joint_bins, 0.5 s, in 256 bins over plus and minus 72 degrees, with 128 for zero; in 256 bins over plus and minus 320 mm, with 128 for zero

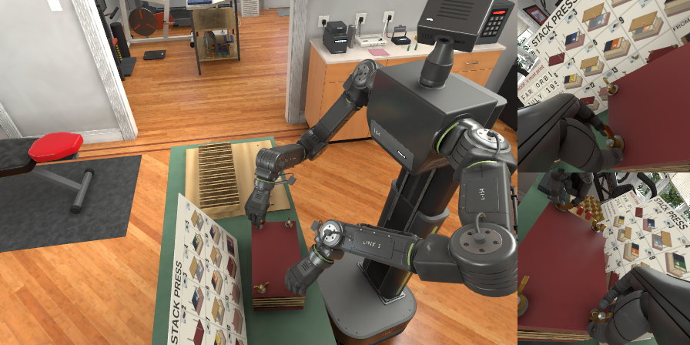R joints 29 10 -30 98 -150 81 172, 531 -26 126, 0 0 -100, 72 69 0, 10, tips 13 23 104, 12 55 105, 6 36 63, -8 34 56, -18 33 50. L joints 95 49 -125 114 36 -57 97, 516 210 124, 0 1 -100, -99 -12 0, 11, tips 16 -23 104, 12 -57 106, 6 -36 62, -9 -34 55, -18 -33 50. Torso joints 849. Base. Camera 744 572 922, -24 -70 -68, -94 35 -2

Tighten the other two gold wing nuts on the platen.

128 128 128 128 128 129 128 33 128 128 128 128 128 128 128 128 128 128 128 128 128 128 128 130 137 127 121 148 165 66 16 129 126 128 128 130 128 128 128 128 128 128 128 128 128 128 127 128 128 128
